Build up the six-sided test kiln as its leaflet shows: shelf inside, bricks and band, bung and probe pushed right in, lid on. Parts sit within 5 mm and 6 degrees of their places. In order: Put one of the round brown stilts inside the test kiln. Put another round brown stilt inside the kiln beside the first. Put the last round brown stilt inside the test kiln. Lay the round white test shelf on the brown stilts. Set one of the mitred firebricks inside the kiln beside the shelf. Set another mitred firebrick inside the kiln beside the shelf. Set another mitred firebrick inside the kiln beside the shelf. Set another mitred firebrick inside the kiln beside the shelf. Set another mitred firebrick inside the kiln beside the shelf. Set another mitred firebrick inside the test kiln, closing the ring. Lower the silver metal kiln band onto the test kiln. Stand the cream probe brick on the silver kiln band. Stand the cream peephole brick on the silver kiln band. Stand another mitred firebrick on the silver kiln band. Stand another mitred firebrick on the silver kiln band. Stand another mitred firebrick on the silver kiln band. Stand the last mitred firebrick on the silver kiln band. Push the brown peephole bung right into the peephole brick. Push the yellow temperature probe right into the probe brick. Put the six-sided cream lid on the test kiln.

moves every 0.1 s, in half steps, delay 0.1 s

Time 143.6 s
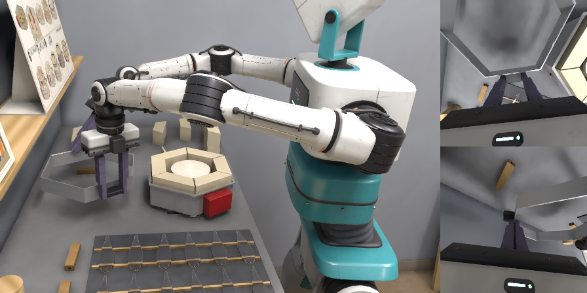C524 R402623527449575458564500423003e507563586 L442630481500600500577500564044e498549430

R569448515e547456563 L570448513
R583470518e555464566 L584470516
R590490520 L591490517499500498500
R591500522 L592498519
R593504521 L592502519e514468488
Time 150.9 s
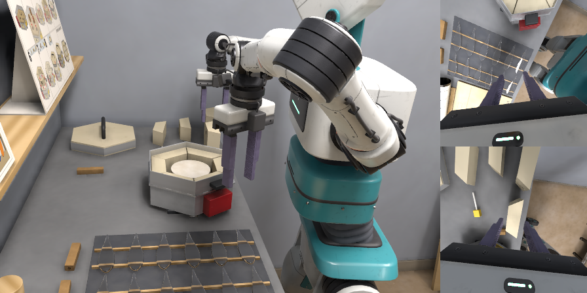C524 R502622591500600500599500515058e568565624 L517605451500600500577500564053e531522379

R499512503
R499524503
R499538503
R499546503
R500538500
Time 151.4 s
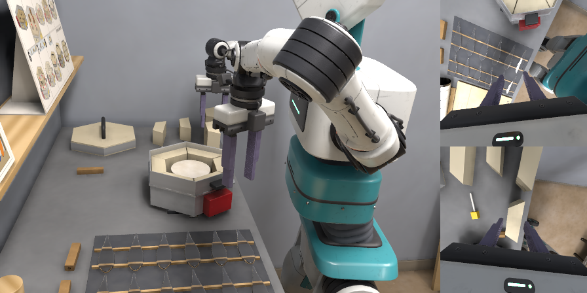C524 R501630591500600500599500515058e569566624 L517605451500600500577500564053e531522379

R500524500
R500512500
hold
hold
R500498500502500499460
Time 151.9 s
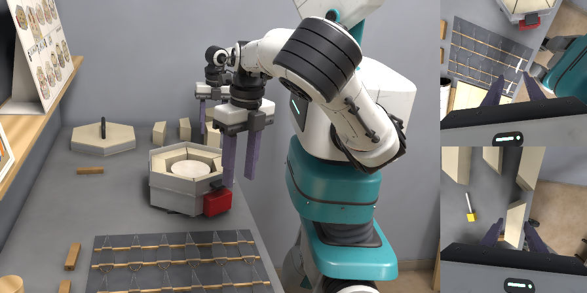C524 R501633591500600500599500515058e569567624 L517604451500600500577500564053e531522379

R500498500502500499460
R500500500500500500460
R500500500500500500460
R500500500500500500490 L500498500
R500500500500500500490
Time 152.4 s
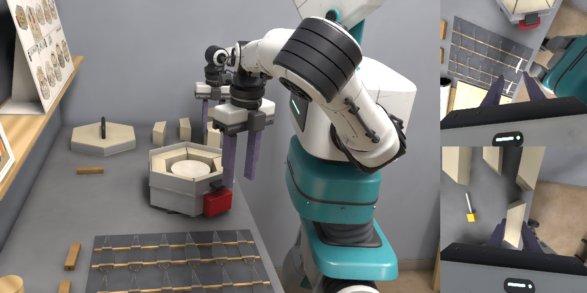C524 R501633591500600500599500515040e569566624 L517604451500600500577500564053e531522379

R500500500500500500490
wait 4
R500488500
R499474498
R499450492500494500500
R497432477500486500500
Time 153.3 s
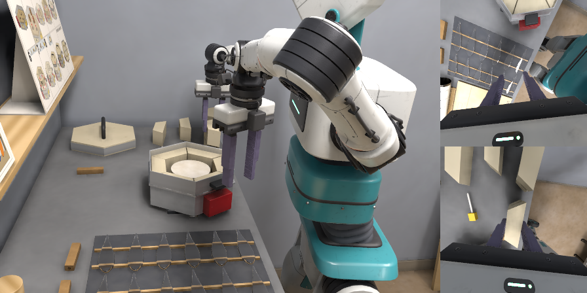C524 R501629591500600500599500515040e568566624 L517604452500600500577500564053e531522379

R492436443500466500500
R488452410500446500500e436460487
R485470394500436500500e425450480
R485482387500432500500
R486488385497430499500
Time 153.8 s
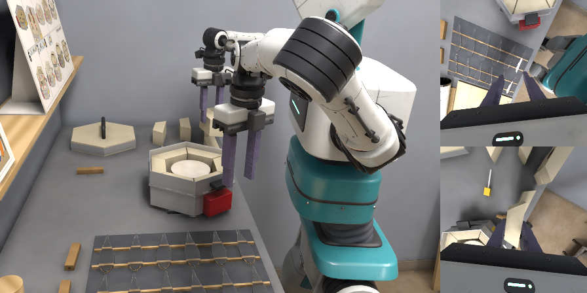C524 R499616570500600501583500556040e551555620 L517604451500600500577500564053e531522379

R485488387497432499500
R488490401498440501500
R491492419498452501500e443470460
R493494445497466499500
R495496465497480499500
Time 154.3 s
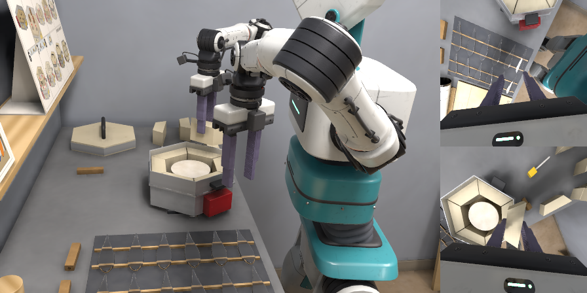C524 R496613544500600501541499591040e532546608 L517604451500600500577500564053e531522379

R496500484498492501500
hold
hold
R501498502500500500500
hold
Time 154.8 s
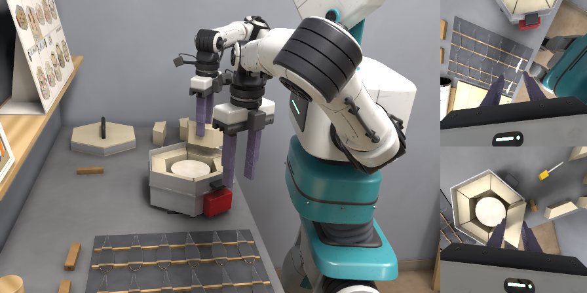C524 R495613541500600500535500594040e531546607 L517604451500600500577500564053e531522379

R500504500
R501514502501500502500
R501526502
R501534502
R501532502
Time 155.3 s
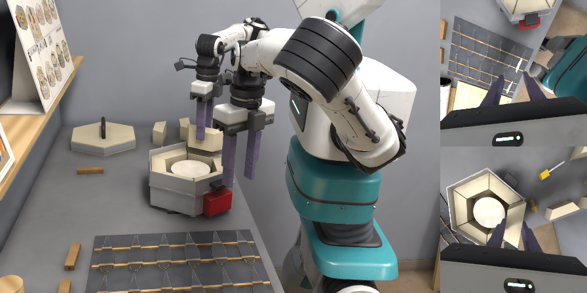C524 R495619541499600500535500594040e530549608 L517604451500600500577500564053e531522379

R500522500
R500512500
hold
hold
hold
R500500500501500502510
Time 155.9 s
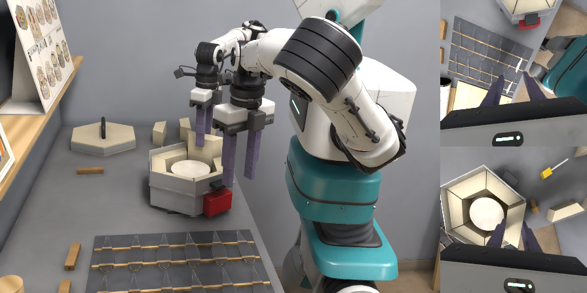C524 R495622542499600500535500594040e530550608 L517604451500600500577500564053e531522379

R500500500501500502508
hold
hold
R500494500
R500482500
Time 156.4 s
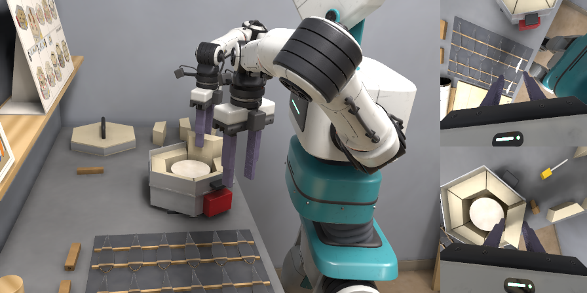C524 R495621542499600501535500594048e530550608 L517604451500600500577500564053e531522379

R501460502
R501436508499502498500e513474499
R502428532499512498511
R503438568499526498500 L500500500
R505466597499536498500
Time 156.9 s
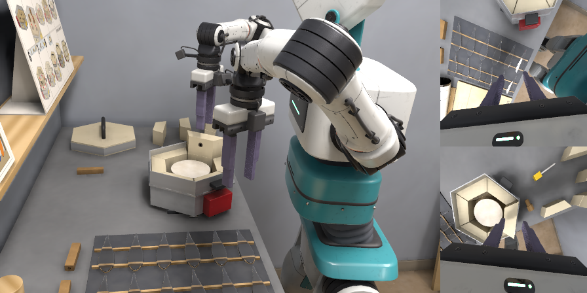C524 R496606549499600500544500590048e537547612 L517604451500600500577500564053e531523379

R504500613500540500500
R506522616502542499500
R506528616502542499500
R506530616502542499500
R507530618502542499500
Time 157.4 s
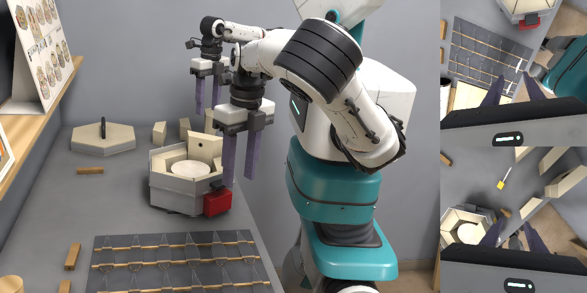C524 R497610580499600499575501566059e558559622 L517604451500600500577500564053e531523379

R507530618502544499500
R507530618502544499500
R507528618502542499500
R507528618502542499500
R505526608504540499500
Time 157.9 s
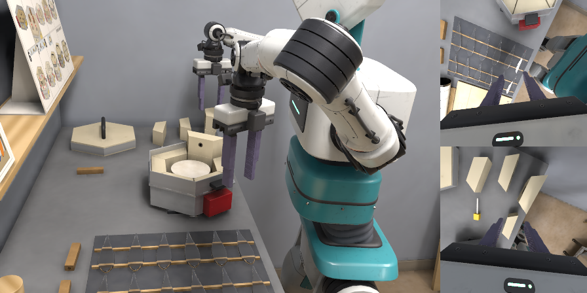C524 R499618613500600499595500531059e571567624 L517604451500600500577500564053e531523379

R504524595504534499500
R501518573503526501500
R502512547503516501500
R502506525503508501500
R500502511
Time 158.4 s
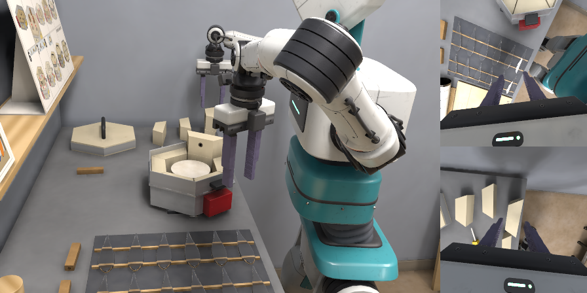C524 R500622630500600499600500510059e573568624 L517604451500600500577500564053e531523379

hold
hold
hold
R497512499
R495524498
R496538500
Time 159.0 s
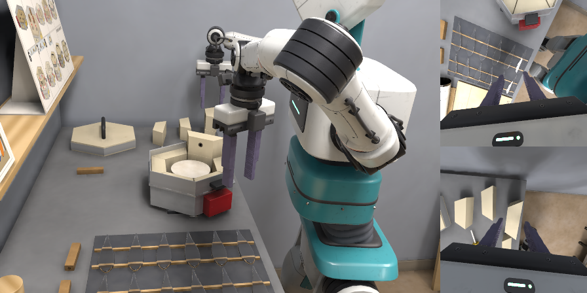C524 R499624630500600500600500510059e573568624 L517604451500600500577500564053e531523379

R498546501
R500538500500502500500
R500524500
hold
R500502500
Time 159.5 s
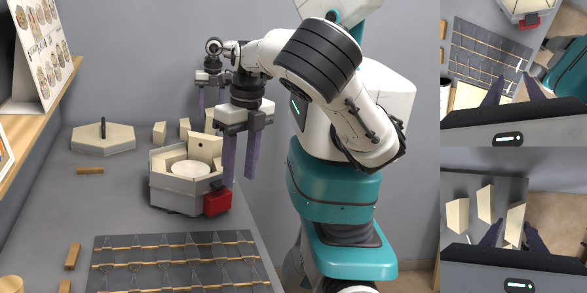C524 R499633630500600500600500509059e574568624 L517604451500600500577500564053e531523379

R500500500500500500460
R500500500500500500460
R500500500500500500460
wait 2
R500500500500500500460
hold
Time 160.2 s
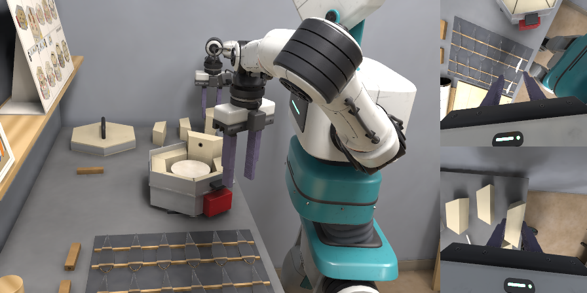C524 R499633630500600500600500509040e574568624 L517604451500600500577500564053e531523379

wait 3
R500488500
R499470498
R499444487
R501426471
R506430435500498500500
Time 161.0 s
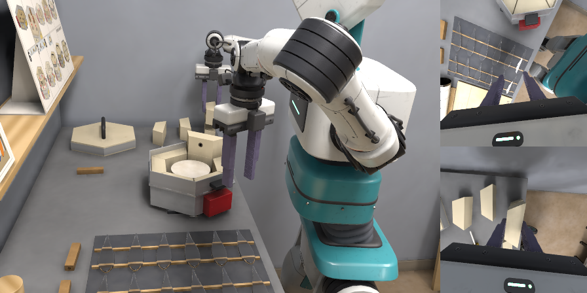C524 R499622627500600500600500509040e573567624 L517604452500600500577500564053e531523379

R510446401
R512462385499498498500
R512472379499498498500
R511476377499496498500
R513476376
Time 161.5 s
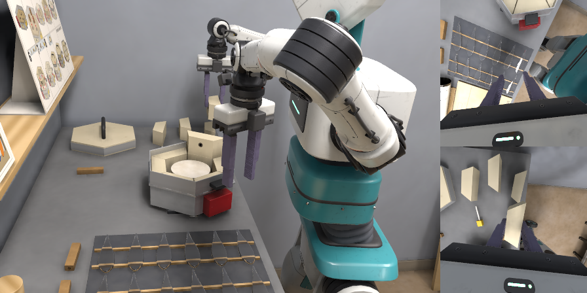C524 R502611597500600501599500511040e568565624 L517604451500600500577500564053e531523379

R513478376497498499500
R513478376e444466488
R510476375498496501500e435454483
R510476375498496501500
R512478374
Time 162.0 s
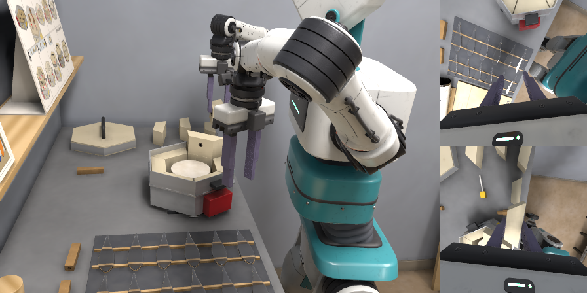C524 R505605563500600502599500514040e551555620 L517604451500600500577500564053e531523379

R512476374497498499500
R513476376497496499500e411446441
R513478376e419442431
R510490390496498500500e431452431
R509506410
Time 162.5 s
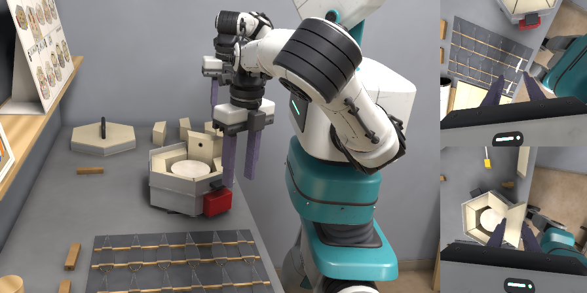C524 R509600531500600501599500516040e528541603 L517604451500600500577500564053e531523379

R504518447
R501524476
R500516494
hold
R500500500
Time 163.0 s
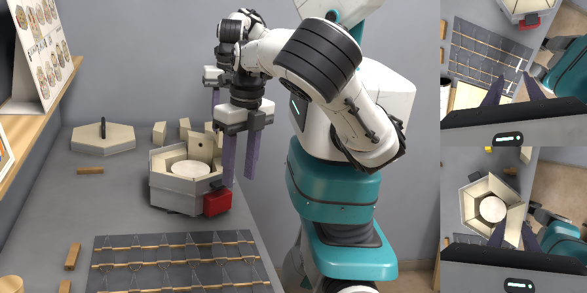C524 R510604524500600500599500516040e523540598 L517604451500600500577500564053e531523379

hold
R500502500
R500510500
R500520500502500499500
R500530500
R501540497
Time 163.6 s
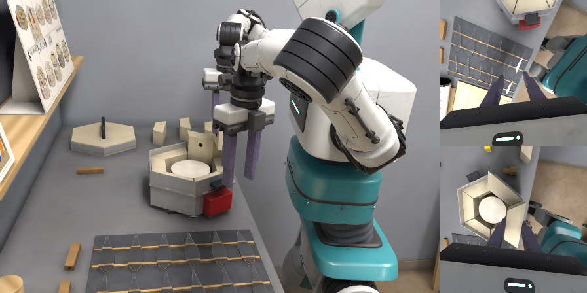C524 R510607524501600501599499516040e522542598 L517604451500600500577500564053e531523379

R502544499
R500544500
R498540501
R500534500e497506499
R500524500e499500498
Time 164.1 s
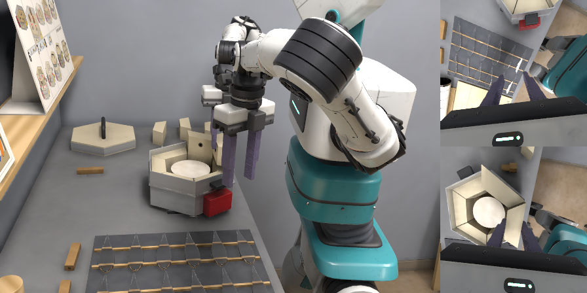C524 R510619524501600500599499516040e520547598 L517604451500600500577500564053e531523379

R500514500e498506501
hold
R500500500
R500500500501500502500
hold
